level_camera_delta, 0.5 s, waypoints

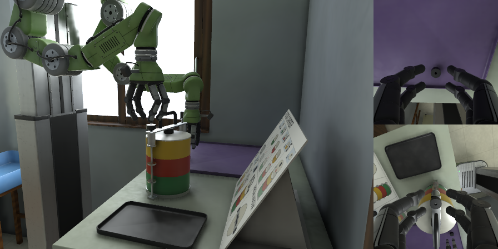R -110 128 795, 0 100 0, -86 -1 52, 38, tips 19 -27 147, 18 27 147, -18 27 147, -18 -27 146. L 21 308 1182, -1 100 0, -27 0 -96, 39, tips 18 28 147, 18 -27 147, -18 -27 147, -18 27 146. Base. Camera 384, 0 19 98, 100 -1 0

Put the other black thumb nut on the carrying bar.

R499501498500500500501t500500500i500500500m500500500r500500500 L501551498499500499499t500499500i500501500m500501500r500499500 B500500500
